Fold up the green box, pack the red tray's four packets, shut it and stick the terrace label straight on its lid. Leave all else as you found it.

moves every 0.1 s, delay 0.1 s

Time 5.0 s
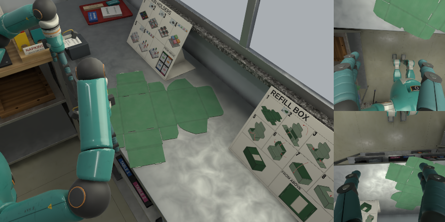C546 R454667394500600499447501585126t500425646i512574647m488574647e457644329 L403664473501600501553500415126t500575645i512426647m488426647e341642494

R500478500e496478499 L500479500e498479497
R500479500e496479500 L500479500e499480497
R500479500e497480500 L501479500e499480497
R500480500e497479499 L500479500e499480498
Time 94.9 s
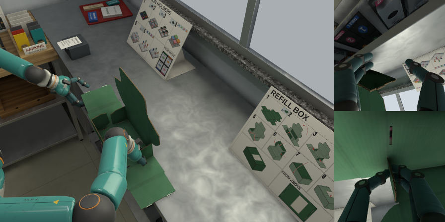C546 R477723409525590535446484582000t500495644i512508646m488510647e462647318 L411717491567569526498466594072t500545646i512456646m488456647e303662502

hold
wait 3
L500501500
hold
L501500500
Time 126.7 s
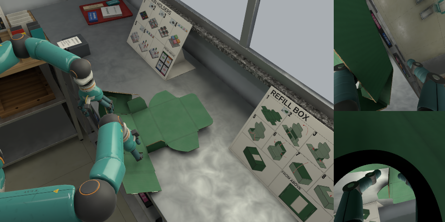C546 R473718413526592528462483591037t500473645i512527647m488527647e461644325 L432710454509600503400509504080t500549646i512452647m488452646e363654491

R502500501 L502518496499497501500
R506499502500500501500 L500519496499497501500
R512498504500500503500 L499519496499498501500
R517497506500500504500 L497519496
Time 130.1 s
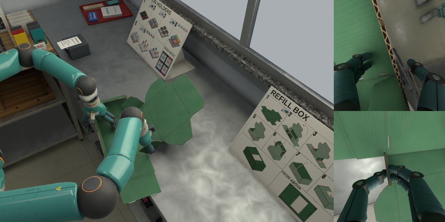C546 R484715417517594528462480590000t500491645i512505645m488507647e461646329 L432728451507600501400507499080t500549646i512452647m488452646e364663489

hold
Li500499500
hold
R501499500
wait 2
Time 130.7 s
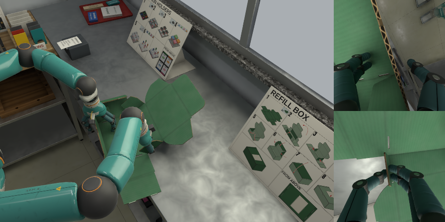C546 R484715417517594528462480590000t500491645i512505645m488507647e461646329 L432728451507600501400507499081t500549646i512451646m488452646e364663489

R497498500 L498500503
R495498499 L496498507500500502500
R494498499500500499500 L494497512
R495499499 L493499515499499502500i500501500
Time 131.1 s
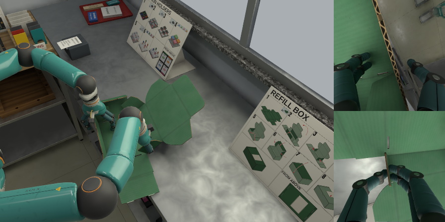C546 R483715417517594529462480590000t500491645i512505645m488507646e461645328 L431727453505600501400505500081t500549646i512450647m488452646e364662490

R496500500 L494503513
L497508509500500500500
R497501500500500499500 L498510505
R494501499500501498500 L498511504i500502501
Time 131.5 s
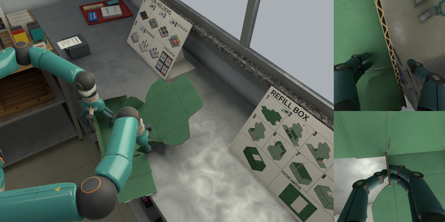C546 R482715417518594529462480590000t500491645i512506645m488507646e461645328 L429728457506600500400506500081t500549646i512450646m488452646e360662492

R490501497500501498500e499493496 L498511503
R487502496500500497500 Lm500499501
R485504495500500497500 Li500502501
R484507494500501497500
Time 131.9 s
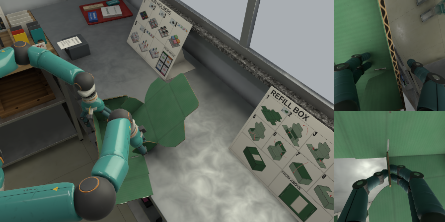C546 R477715416523593529462481590000t500491644i512506646m488506646e461643327 L429728457508600500400508500081t500549646i512451646m488452646e359662492

R486510494499501497500
R488512495499501498500
R490511496499500499500
R494510497499500499500 Lm500500502
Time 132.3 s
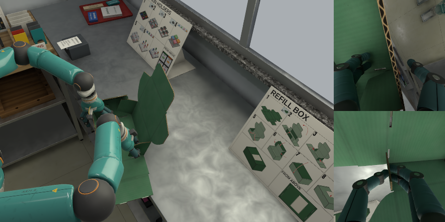C546 R471717414528592529462482591000t500492644i512506646m488507646e461643325 L429728457508600500400508500081t500549646i512451646m488451646e359662492

R498508498 Li500503502
hold
R501506499
hold
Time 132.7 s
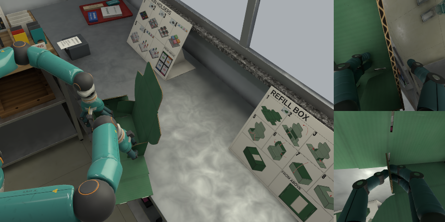C546 R470718413529591529461483591000t500492644i512506646m488507646e461644325 L429728457508600500400508499081t500549646i512451647m488452647e359662492

Rt500511495i500489495m500487495
R502507500t500518491i500484492m500482492 L499510502500499505500
R502508501499500501500i500483491m500481491 L499510501500498505500
R503510501499499501500 L499510501500497505500i500503500
R504511501t500518491 L499511501500496504500
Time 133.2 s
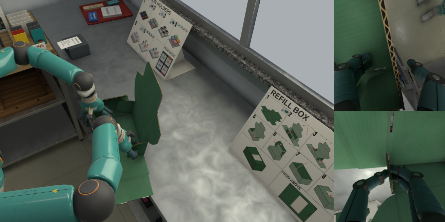C546 R470718413529591530461483590000t500493644i512506646m488507646e461644325 L429728457508600500400508498081t500549646i512451647m488451647e359662492

R505513501498499501500 L499511500500496504500
R506515502498498501500 L499510500500496505500i500503500m500501500
R507516502t500519490i500484492m500482492 L499510500500495505500m500501500
R508517502499499501500 L499510500500495504500
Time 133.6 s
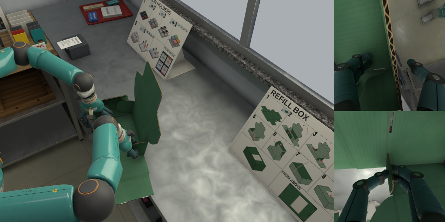C546 R470719414528591530458483589000t500493643i512507646m488507646e461644326 L429728456508600501401508493082t500549646i512451647m488450647e360663492

R508516502499499501500 L499510500500496504500
R507514501498499501500 L499510501500496505500i500505501
R507513501498499500500 L499509501499496505500m500504501
R507512501498499500500 L499510501499496504500
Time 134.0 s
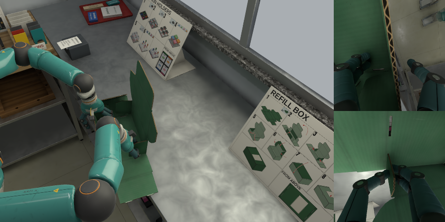C546 R471720415527591531457483588000t500494642i512508646m488507646e461645326 L429728456508600502401508487083t500549646i512450646m488449646e360663492

R507512501498499501500 L499510501500497504500i500506501m500505501
hold
L498510502500498505500m500506501
Li500506501
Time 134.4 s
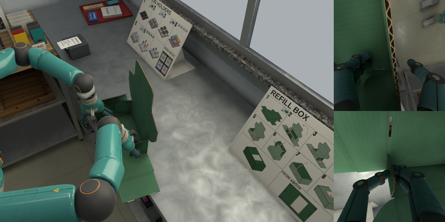C546 R472720416527591531455483588000t500495642i512508646m488507646e461645327 L430728455508600502402508485082t500549646i512451646m488449647e360663491

hold
Lm500507500
L498509502
R503511498499502501500 L498506501m500508500
R500510497499503500500 L498501500i500507501
R498509496499504500500 L500492499e505492499
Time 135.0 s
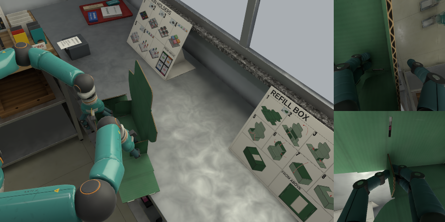C546 R471720416527591532456482588000t500495642i512508646m488508647e461646326 L429728455507600502402507484081t500549646i512450646m488452646e361663491

R498508496498504501500e500500502 L502482496t500503500i500504501m500501501e507487498
R498506496 L505473495500498501500i500497500m500495500
R499505496499502501500 L506470496500497499500i500494500m500493500
R498505497 L507472497499496499500t500504500i500491499m500491500
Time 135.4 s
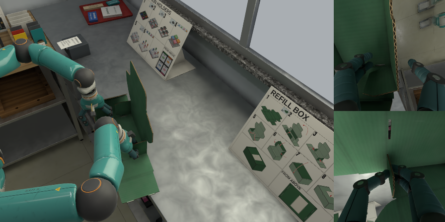C546 R470721415529591530459483590000t500494643i512508646m488508647e462645327 L430719454505600502402505482081t500552646i512454647m488454647e362658491

L507472498499496499500t500501500i500495499m500496500
L507473499500496499500t500506500i500492500m500493500
L507474500500495499500t500502500i500497500m500497500
L506477503500495499500t500508500i500492500m500492500
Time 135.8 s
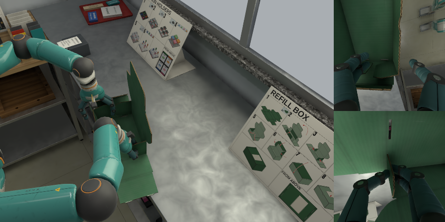C546 R470721415529591530460483590000t500494643i512508646m488508647e462645326 L433707453507600501403507476092t500555646i512446647m488446647e364653490

L505480506500496499500t500502500i500498500m500498500
L503484509500496499500t500508500i500492500m500492500
L503486511500496499500t500502500i500497500m500498500
R500505498 L502488514500496500500t500509500i500492500m500492500
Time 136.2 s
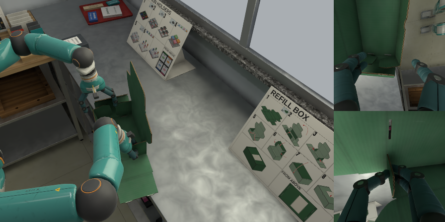C546 R470721415529591530460483590000t500494643i512508646m488508647e462645326 L435699456508600502405508469104t500561646i512440647m488440647e364649489

L500491518500496500500t500502500i500497500m500497500e492492504
L496498528500496499500t500507500i500492500m500492500
L492507538501495499500t500502500i500497500m500497500
L489518544501495499500t500507500i500494500m500494500
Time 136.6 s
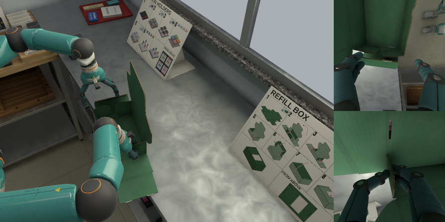C546 R470721415529591530460483590000t500495643i512508646m488508647e462645326 L434696466509600502407509464118t500567646i512433647m488433647e361646491

L489525543500494499500t500503500i500498500m500498500
L490531535500494500500t500504500i500497500m500496500
L493534524500495500500
L496528514
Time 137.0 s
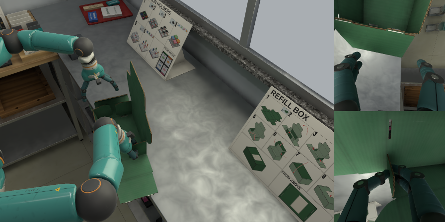C546 R470721415529591530460483590000t500495643i512508646m488508647e462645326 L430707482509600503411510456126t500573646i512429647m488428647e352651496

L498519505i500499500
L500509501
hold
hold
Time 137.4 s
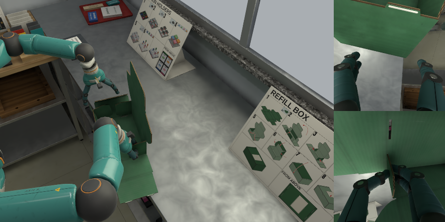C546 R470721415529591530460483590000t500495643i512508646m488508647e462645326 L429714485510599504411510455126t500573646i512427647m488427647e350655497

hold
L502501497500500501500
L505501493e507497497
L507498488501500501500
L508494484502499500500
